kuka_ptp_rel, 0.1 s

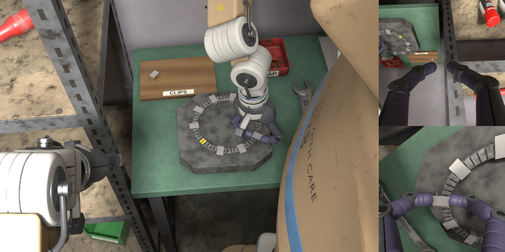R joints 83 38 -136 130 -49 -28 -170, 166 -269 42, -12 4 -99, 94 -31 -12, 18, tips 0 -18 130, 0 16 129. L joints 92 14 -83 93 -63 -1 5, 420 -33 290, 15 -54 -83, 97 26 0, 14, tips 0 15 146, 0 -15 147. Torso joints 642. Base. Camera 168 264 896, 15 -53 -83, -98 -19 -6

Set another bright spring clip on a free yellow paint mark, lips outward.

R: PTP_REL {A1 0.26, A2 -0.53, A3 -1.02, A4 0.41, A5 0.79, A6 -1.04, A7 0.30}
R: GRIP(3.2)
L: PTP_REL {A1 0.02, A2 -0.07, A3 0.01, A4 0.06, A5 -0.03, A6 -0.07, A7 0.11}
L: GRIP(14.2)
